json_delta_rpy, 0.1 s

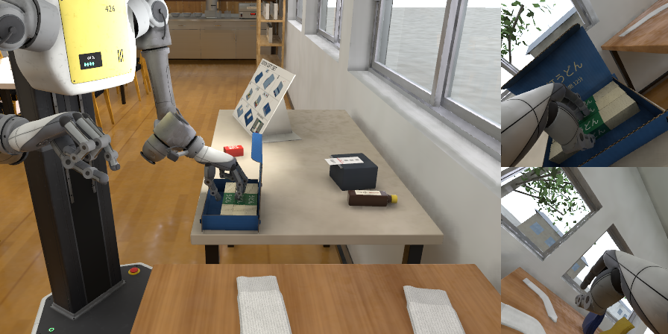R 578 -403 302, 75 14 -64, 58 31 75, 5, tips 16 35 134, 17 65 136, 7 47 81, -11 44 71. L 499 51 44, 15 9 -98, -85 -49 -17, 37, tips 14 -24 135, 26 -78 136, 7 -77 135, -11 -46 60. Base. Camera 1107 -826 573, -48 79 -39, 85 52 0

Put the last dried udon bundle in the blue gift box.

{"right": {"grip": 0.04}, "left": {"position": {"x": -0.6, "y": -0.3, "z": 2.0}, "grip": 0.37, "middle": {"middle_x": 0.0, "middle_y": -0.6, "middle_z": -0.9}}}
